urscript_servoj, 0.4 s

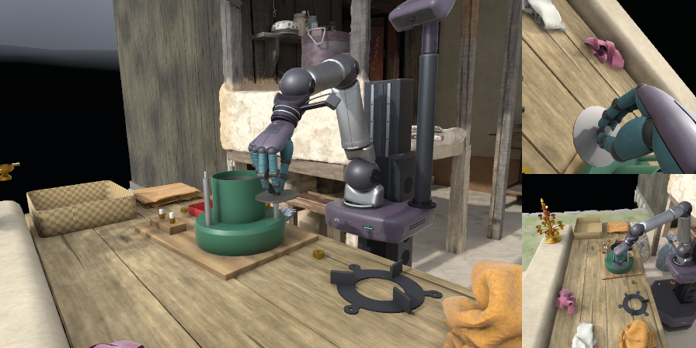R joints 6 17 26 84 -14 45 10, 594 145 181, 0 -1 -100, 98 22 0, 7, tips 16 34 124, 23 55 125, 7 58 126, -10 42 56, -22 42 51. Torso joints 441. Base. Camera 1095 676 347, -64 -74 -19, -75 66 -4
servoj([0.1130, 0.2902, 0.4571, 1.4604, -0.2454, 0.7831, 0.1794])
rq_move(237)
set_thumb([0.016, 0.034, 0.124])
set_index([0.023, 0.055, 0.125])
set_middle([0.007, 0.058, 0.126])
set_ring([-0.010, 0.042, 0.056])
set_little([-0.022, 0.042, 0.051])
set_torso([0.441])
set_base([0.000, 0.000, 0.0000])

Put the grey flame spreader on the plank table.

servoj([-0.0230, 0.4187, 0.3824, 1.5981, -0.3869, 0.5282, 0.3339])
rq_move(255)
set_thumb([0.017, 0.054, 0.116])
set_index([0.021, 0.046, 0.122])
set_middle([0.006, 0.046, 0.121])
set_ring([-0.010, 0.041, 0.057])
set_little([-0.021, 0.042, 0.051])
set_base([0.000, 0.000, -0.0001])
